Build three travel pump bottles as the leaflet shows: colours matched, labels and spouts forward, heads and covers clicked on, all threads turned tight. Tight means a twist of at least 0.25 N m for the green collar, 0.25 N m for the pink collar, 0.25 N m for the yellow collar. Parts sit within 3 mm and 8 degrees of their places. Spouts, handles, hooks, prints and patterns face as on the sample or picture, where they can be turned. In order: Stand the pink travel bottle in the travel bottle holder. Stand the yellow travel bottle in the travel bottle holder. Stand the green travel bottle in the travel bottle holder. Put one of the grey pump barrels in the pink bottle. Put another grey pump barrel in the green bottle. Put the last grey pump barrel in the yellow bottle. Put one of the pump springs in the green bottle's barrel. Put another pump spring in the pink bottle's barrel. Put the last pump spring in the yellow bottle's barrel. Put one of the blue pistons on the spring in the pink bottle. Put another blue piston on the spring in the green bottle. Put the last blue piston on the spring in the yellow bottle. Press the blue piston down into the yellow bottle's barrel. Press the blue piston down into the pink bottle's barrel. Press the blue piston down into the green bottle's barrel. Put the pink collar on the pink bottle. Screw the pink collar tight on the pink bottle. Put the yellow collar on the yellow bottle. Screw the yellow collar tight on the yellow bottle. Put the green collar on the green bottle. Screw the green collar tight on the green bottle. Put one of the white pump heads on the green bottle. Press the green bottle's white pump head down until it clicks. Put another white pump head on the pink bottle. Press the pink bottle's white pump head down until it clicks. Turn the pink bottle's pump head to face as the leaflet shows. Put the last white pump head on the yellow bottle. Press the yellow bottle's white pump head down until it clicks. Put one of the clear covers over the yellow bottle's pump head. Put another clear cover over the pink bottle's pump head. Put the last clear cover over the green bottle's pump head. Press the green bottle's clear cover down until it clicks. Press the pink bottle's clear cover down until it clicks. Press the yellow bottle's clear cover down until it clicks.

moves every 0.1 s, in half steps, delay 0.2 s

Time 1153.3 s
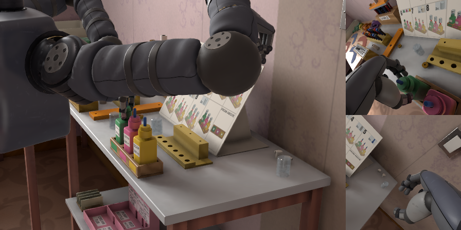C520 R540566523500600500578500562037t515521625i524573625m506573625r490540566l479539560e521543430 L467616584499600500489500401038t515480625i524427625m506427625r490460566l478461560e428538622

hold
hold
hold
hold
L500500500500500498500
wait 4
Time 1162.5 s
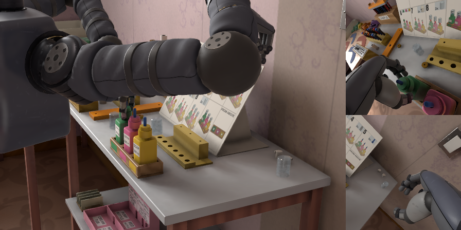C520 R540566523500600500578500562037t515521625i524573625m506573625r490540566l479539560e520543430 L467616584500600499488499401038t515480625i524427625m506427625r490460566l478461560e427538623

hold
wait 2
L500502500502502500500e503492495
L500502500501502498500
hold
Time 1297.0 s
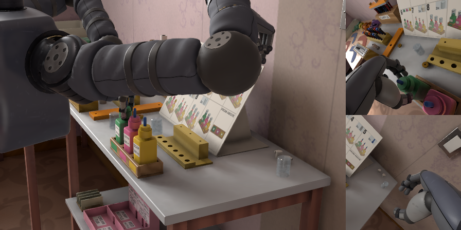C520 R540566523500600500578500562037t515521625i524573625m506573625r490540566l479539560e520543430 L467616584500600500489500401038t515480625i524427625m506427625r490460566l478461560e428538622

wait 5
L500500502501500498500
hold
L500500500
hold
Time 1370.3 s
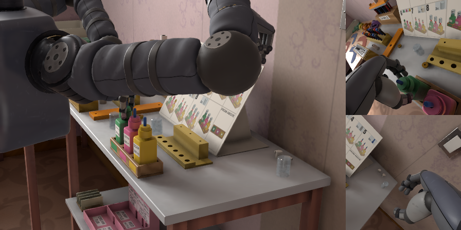C520 R540566523500600500578500562037t515521625i524573625m506573625r490540566l479539560e520543430 L467616584500600500489500401038t515480625i524427625m506427625r490460566l478461560e428538622

L498500500
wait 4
L500502500
L500502500500500498500
hold
hold
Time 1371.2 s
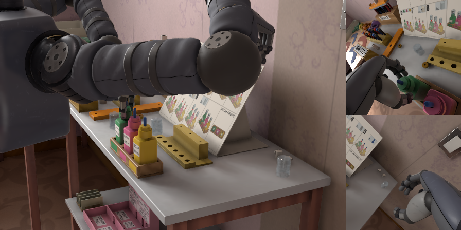C520 R540566523500600500578500562037t515521625i524573625m506573625r490540566l479539560e520543430 L467616584500600500489500401038t515480625i524427625m506427625r490460566l478461560e428538622

hold
hold
L500498500
L500498500500500502500
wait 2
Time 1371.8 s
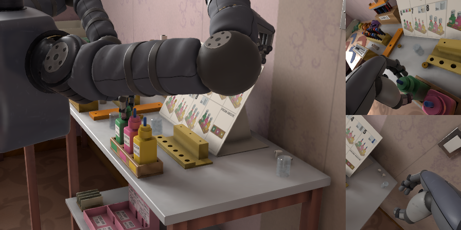C520 R540566523500600500578500562037t515521625i524573625m506573625r490540566l479539560e520543430 L467616584501600500489500401038t515480625i524427625m506427625r490460566l478461560e427538623

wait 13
L500502500
hold
L500500500
hold
hold
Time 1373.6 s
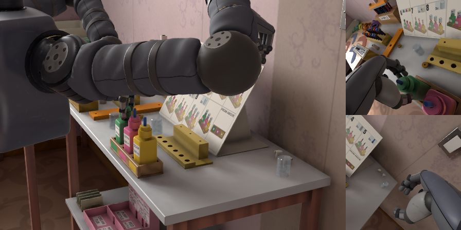C520 R540566523500600500578500562037t515521625i524573625m506573625r490540566l479539560e520543430 L467616584500600500488500401038t515480625i524427625m506427625r490460566l478461560e428538622

hold
hold
hold
hold
L500498500
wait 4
L498500500
hold
L498502500500500498500
Le500494498
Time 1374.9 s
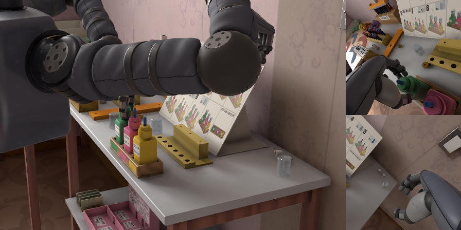C520 R540566523500600500578500562037t515521625i524573625m506573625r490540566l479539560e520543430 L467616584500600500488500401038t515480625i524427625m506427625r490460566l478461560e428538622

hold
hold
hold
hold
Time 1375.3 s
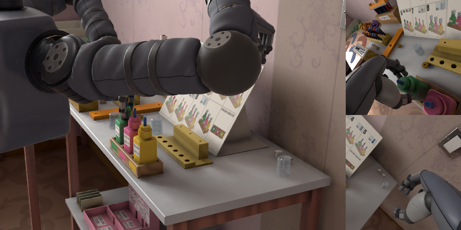C520 R540566523500600500578500562037t515521625i524573625m506573625r490540566l479539560e520543430 L467616584501600500489500401038t515480625i524427625m506427625r490460566l478461560e427537622

hold
L502498500
L501498498500500502500
hold
L500500500
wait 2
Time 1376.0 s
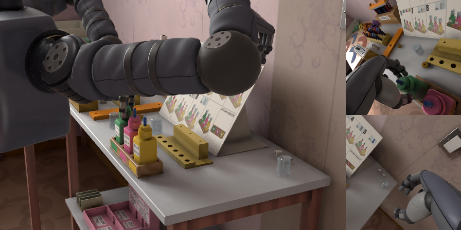C520 R540566523500600500578500562037t515521625i524573625m506573625r490540566l479539560e520543430 L467616584500600500488500401038t515480625i524427625m506427625r490460566l478461560e428537622

hold
hold
hold
L499500502
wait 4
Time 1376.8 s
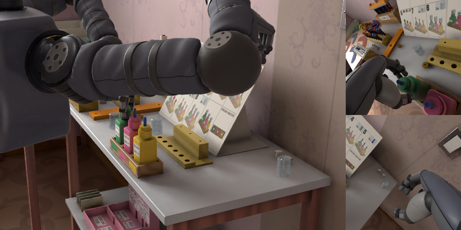C520 R540566523500600500578500562037t515521625i524573625m506573625r490540566l479539560e520543430 L467616584500600500489500401038t515480625i524427625m506427625r490460566l478461560e428537622

hold
L500500498
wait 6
L500500500500500498500
hold
hold
hold
hold
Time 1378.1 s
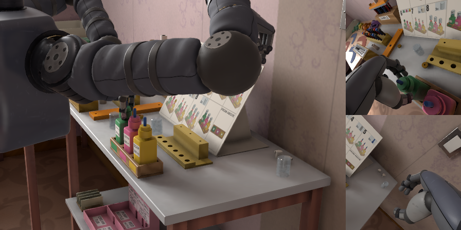C520 R540566523500600500578500562037t515521625i524573625m506573625r490540566l479539560e520543430 L467616584501600500488500401038t515480625i524427625m506427625r490460566l478461560e428537622

hold
hold
hold
hold
L500500502500500502500
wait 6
L500498498
hold
hold
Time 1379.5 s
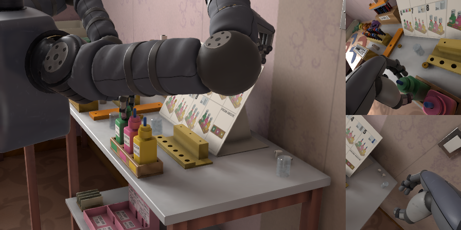C520 R540566523500600500578500562037t515521625i524573625m506573625r490540566l479539560e520543430 L467616584500600500489500401038t515480625i524427625m506427625r490460566l478461560e428537622

hold
hold
hold
L498502500
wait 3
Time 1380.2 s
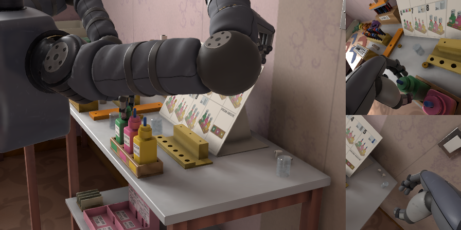C520 R540566523500600500578500562037t515521625i524573625m506573625r490540566l479539560e520543430 L467616584500600500488500401038t515480625i524427625m506427625r490460566l478461560e428537622

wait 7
L502498501
hold
hold
hold
hold
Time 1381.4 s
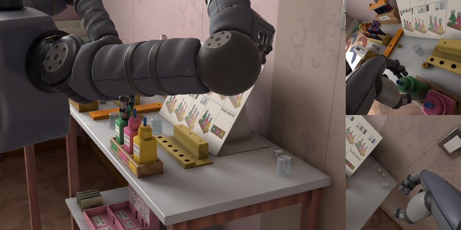C520 R540566523500600500578500562037t515521625i524573625m506573625r490540566l479539560e520543430 L467616584500600500489500401038t515480625i524427625m506427625r490460566l478461560e428537622

hold
L498500499
L498500499500498498500
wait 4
L500502500500502502500
hold
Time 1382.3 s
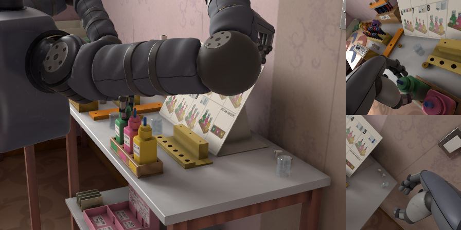C520 R540566523500600500578500562037t515521625i524573625m506573625r490540566l479539560e520543430 L467616584501600500489500401038t515480625i524427625m506427625r490460566l478461560e428537622

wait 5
L500498500
hold
hold
hold
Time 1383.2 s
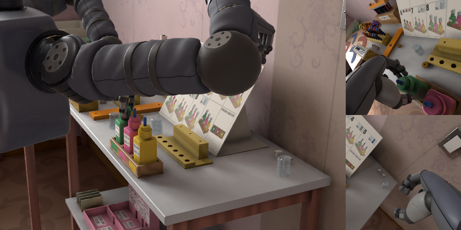C520 R540566523500600500578500562037t515521625i524573625m506573625r490540566l479539560e520543430 L467616584500600500488500401038t515480625i524427625m506427625r490460566l478461560e428537622

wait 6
L498500500
hold
L498500500500500498500
L500500500
hold
hold
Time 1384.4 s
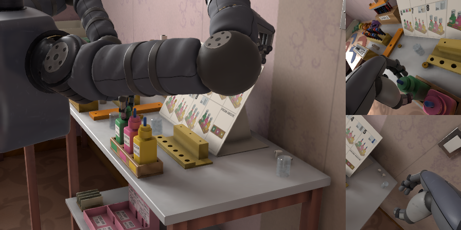C520 R540566523500600500578500562037t515521625i524573625m506573625r490540566l479539560e520543430 L467616584501600500488500401038t515480625i524427625m506427625r490460566l478461560e428537622

hold
hold
L500500500
L500500500500500502500
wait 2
L500500500
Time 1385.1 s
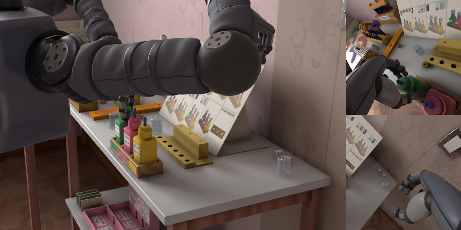C520 R540566523500600500578500562037t515521625i524573625m506573625r490540566l479539560e520543430 L467616584500600500489500401038t515480625i524427625m506427625r490460566l478461560e428537622

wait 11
L500498500
hold
hold
hold
hold
hold
hold
hold
L498502500
hold
L500500500
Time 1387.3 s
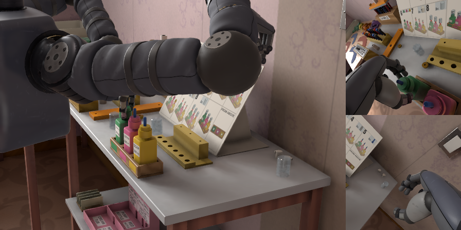C520 R540566523500600500578500562037t515521625i524573625m506573625r490540566l479539560e520543430 L467616584500600500489500401038t515480625i524427625m506427625r490460566l478461560e428537622

hold
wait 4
L500500500500500498500
hold
hold
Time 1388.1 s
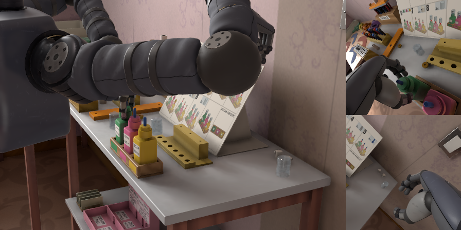C520 R540566523500600500578500562037t515521625i524573625m506573625r490540566l479539560e520543430 L467616584500600500489500401038t515480625i524427625m506427625r490460566l478461560e428537622

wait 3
L498500499500500502500
hold
L500500500
hold
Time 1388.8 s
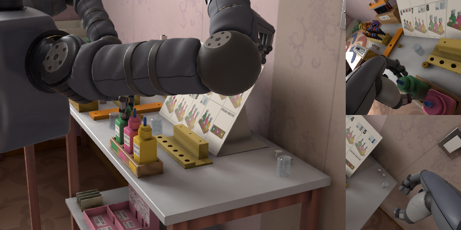C520 R540566523500600500578500562037t515521625i524573625m506573625r490540566l479539560e520543430 L467616584500600500489500401038t515480625i524427625m506427625r490460566l478461560e428537622

hold
hold
hold
L500498500
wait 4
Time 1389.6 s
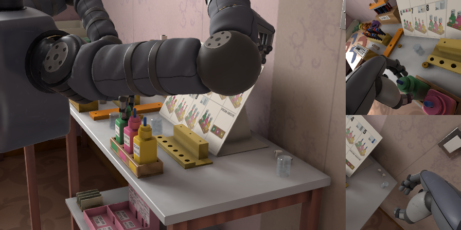C520 R540566523500600500578500562037t515521625i524573625m506573625r490540566l479539560e520543430 L467616584500600500489500401038t515480625i524427625m506427625r490460566l478461560e428537622

hold
L500500502500500498500
hold
L498502500
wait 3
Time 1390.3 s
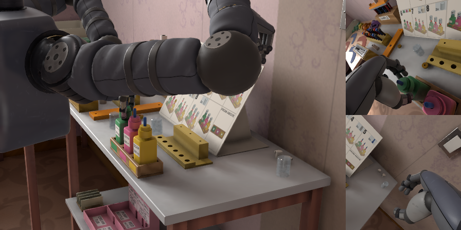C520 R540566523500600500578500562037t515521625i524573625m506573625r490540566l479539560e520543430 L467616584501600500489500401038t515480625i524427625m506427625r490460566l478461560e427537622

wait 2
L500498500
hold
L502498500499500502500
hold
L500500500500500500500
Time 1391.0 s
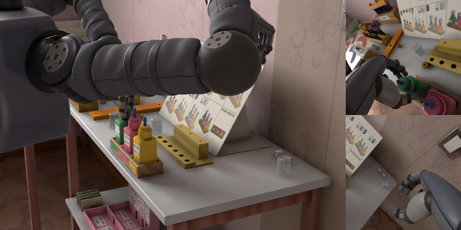C520 R540566523500600500578500562037t515521625i524573625m506573625r490540566l479539560e520543430 L467616584500600500488500401038t515480625i524427625m506427625r490460566l478461560e427537622

hold
hold
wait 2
L498502499
hold
